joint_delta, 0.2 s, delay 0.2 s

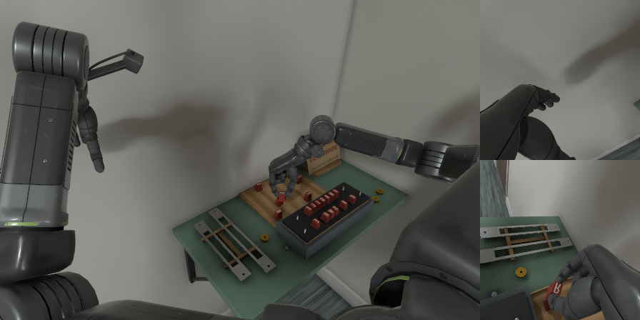R joints 45 42 -46 96 72 -68 -5, 480 -163 132, -16 9 -98, 71 70 -5, 6, tips 15 31 124, 16 60 125, 7 45 63, -10 41 56, -22 41 51. L joints 75 39 -33 91 51 -104 27, 556 287 414, 0 0 -100, -100 0 0, 96, tips 15 12 123, 21 -106 124, 4 -106 125, -13 -107 122, -28 -104 102. Torso joints 351. Base. Camera 18 349 704, 66 -51 -56, -61 -79 0

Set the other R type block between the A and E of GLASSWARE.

R550482464440688324050494t502514495i502487496m500500500r500502499l500500500 L500500500501500500500500 B500500500
